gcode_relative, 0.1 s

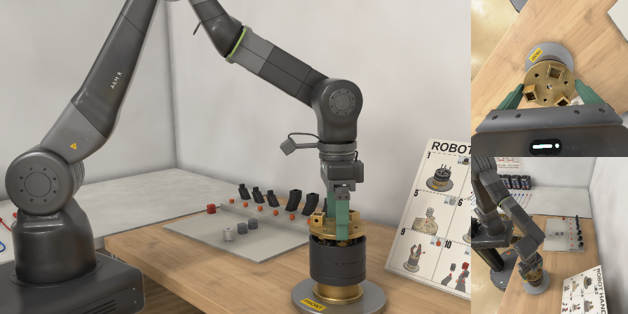R 405 -403 154, 0 0 -100, 76 64 0, 103. Base. Camera -394 -896 466, 72 67 -19, 67 -74 -4

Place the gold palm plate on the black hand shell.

G91 G1 X0.2 Y-0.8 Z-3.8 A0.0 B0.0 C0.0 S93.4
